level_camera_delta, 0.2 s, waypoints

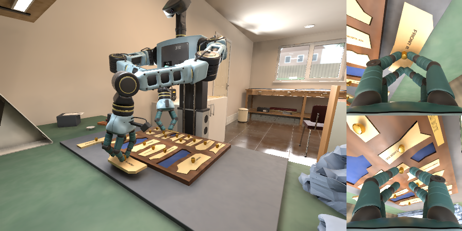R -31 204 713, 7 96 -28, 97 0 26, 20, tips 18 -18 131, 19 18 131, -19 17 131, -19 -18 131. L -169 218 458, -16 98 5, -32 0 -95, 7, tips 19 12 130, 19 -12 131, -19 -6 128, -19 6 128. Base. Camera 281, 0 20 98, 100 0 0

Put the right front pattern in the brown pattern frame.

R369502555513541501501t500499500i500500500m500499499r500500500 L500477559500551500493t500491496i500516493m500509495r500492496 B500500500
